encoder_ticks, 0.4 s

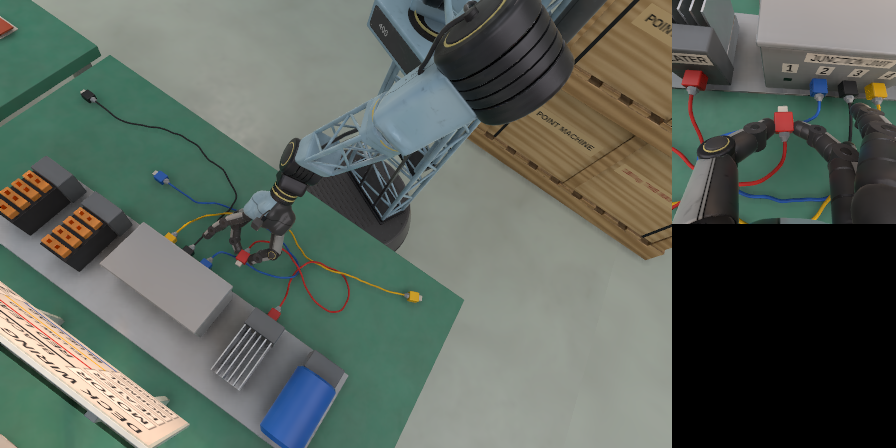R joints -47 64 -29 126 163 48 -58, 660 212 924, 60 23 -77, 42 -91 5, 20, tips 0 -23 175, 30 95 176, 0 20 177, -30 96 176. Torso joints 730. Base. Camera 787 492 1825, -37 -25 -90, -84 50 21
1516,2778,1718,3480,3905,2594,1391,20,0,-23,175,30,95,176,0,20,177,-30,96,176,730,0,0,2048

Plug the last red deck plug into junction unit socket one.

1381,2897,1583,3445,3918,2634,1602,5,0,-3,167,30,95,176,0,-8,165,-30,96,176,730,0,0,2048
